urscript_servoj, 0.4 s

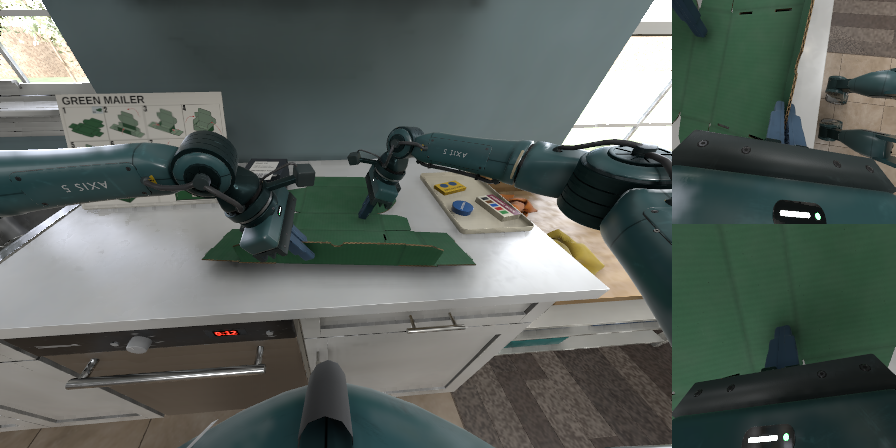R joints 95 25 -101 68 -70 67 -52, 592 -91 933, 9 34 -94, 100 0 9, 0. L joints 101 44 -93 122 -83 60 -16, 394 41 1001, 15 -47 -87, -98 4 -18, 3. Torso joints 359. Base. Head -2 40. Camera 113 -3 1297, 77 -2 -64, -3 -100 0
servoj([1.6621, 0.4413, -1.7629, 1.1809, -1.2241, 1.1713, -0.9134]) # right
rq_move(255) # right
servoj([1.7676, 0.7614, -1.6259, 2.1266, -1.4559, 1.0520, -0.2795]) # left
rq_move(249) # left
set_torso([0.359])
set_base([0.000, 0.000, 0.0000])
set_head([-0.0307, 0.6957])

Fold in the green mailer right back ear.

servoj([1.6454, 0.4308, -1.7696, 1.1662, -1.2276, 1.1630, -0.9191]) # right
rq_move(254) # right
servoj([1.7929, 0.6298, -1.5208, 1.7104, -1.0766, 1.3187, -0.4818]) # left
rq_move(255) # left
set_base([0.000, 0.000, 0.0004])
set_head([-0.0281, 0.6950])
